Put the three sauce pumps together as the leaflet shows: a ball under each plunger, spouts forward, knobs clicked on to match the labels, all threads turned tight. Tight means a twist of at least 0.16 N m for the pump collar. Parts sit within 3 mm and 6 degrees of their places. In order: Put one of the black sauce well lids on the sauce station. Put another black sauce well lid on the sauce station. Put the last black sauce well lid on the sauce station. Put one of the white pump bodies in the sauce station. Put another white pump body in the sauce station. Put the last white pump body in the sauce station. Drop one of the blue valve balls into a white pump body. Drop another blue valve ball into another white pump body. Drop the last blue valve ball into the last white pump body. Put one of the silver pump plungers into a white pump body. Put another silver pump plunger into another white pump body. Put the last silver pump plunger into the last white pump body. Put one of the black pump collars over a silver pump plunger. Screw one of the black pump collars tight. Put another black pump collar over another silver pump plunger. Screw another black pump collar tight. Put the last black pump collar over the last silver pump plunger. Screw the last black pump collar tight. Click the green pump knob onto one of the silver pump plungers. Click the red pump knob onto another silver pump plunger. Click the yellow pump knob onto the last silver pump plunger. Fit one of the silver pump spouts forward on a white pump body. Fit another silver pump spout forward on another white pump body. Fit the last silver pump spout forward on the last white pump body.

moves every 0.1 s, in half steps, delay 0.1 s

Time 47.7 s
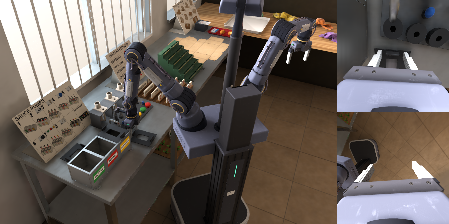C538 R694714652500600500595500531110e641642596 L449800584500600500536500593060e461665579

hold
L503498499500500500468
hold
hold
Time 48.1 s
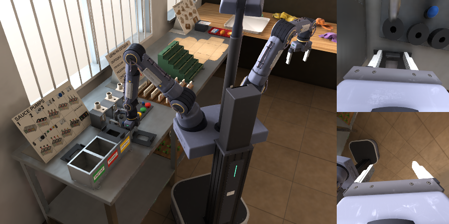C538 R694714652500600500595500531110e641641596 L449802584500600500536500593058e460666580

hold
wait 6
L499498497
hold
hold
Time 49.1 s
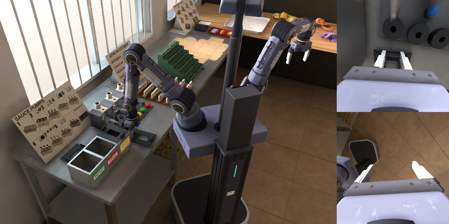C538 R694714652500600500595500531110e641641596 L449802584500600500536500593039e460666580

hold
L501476498
L501450498
L501420498
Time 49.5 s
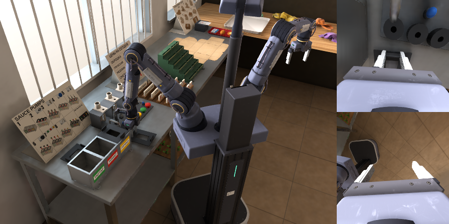C538 R694714652500600500595500531110e641642596 L449799584500600500536500593039e461664579

L501398498
L499386496
L493386489
L474400470500502500500
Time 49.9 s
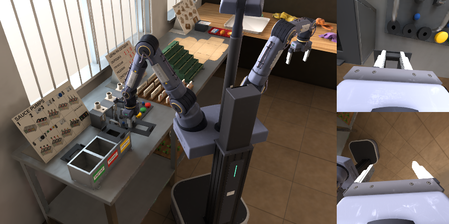C538 R694714652500600500595500531110e641641596 L449778584500600500536500593039e477650571

L456418449
L438442430501504498500
L427464418
L426488415498504499500
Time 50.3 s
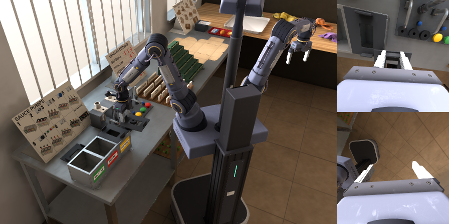C538 R694714652500600500595500531110e641641596 L439762572500600501538499592039e488645560

L424498413497504501500
L421502409
L423502412500504500500
L424502413500504500500
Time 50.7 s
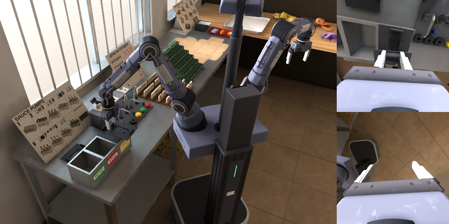C538 R694714652500600500595500531110e641642596 L423762555500600500540500592039e480648563

L423502412499504502500
L424502413
L424502413499504502500
L424502413
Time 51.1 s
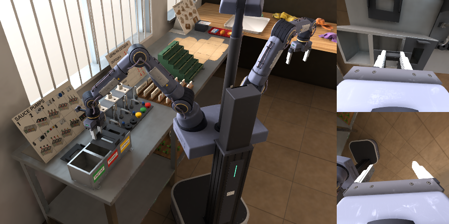C538 R694714652500600500595500531110e641642596 L407763537500600500543500591039e467657563

L424502413500504500500
L426508415
L433514420499504502500
L451526441
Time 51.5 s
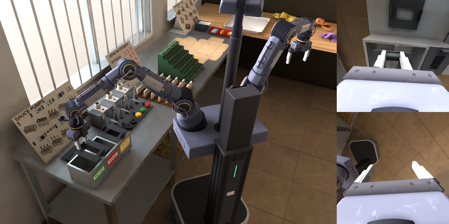C538 R694714652500600500595500531110e641642596 L391764519501600501545499589039e454672556

L470532464
L486524485
hold
hold
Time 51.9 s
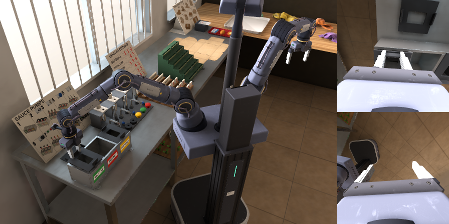C538 R694714652500600500595500531110e641642596 L385770512500600500546500589039e448682550

hold
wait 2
L501496503
hold
hold
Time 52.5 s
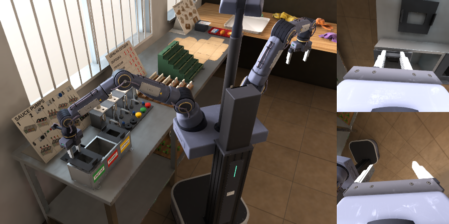C538 R694714652500600500595500531110e641641596 L385769513500600500546500589039e448682550

hold
L503508499499500497500
L504516499
L504522501
L502518501500498500500
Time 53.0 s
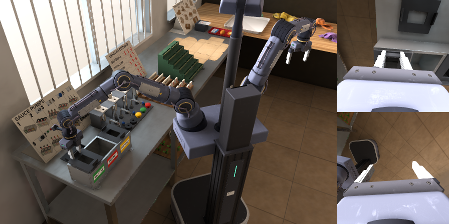C538 R694714652500600500595500531110e641642596 L385772513501600500546500589039e447683550

L502510501
hold
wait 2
L502500501500500500517
hold
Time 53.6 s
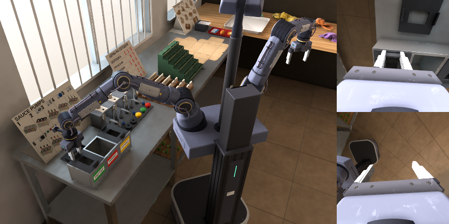C538 R694714652500600500595500531110e641641596 L385774513501600500545500589039e447684550

hold
hold
hold
hold
L500494500500502500500
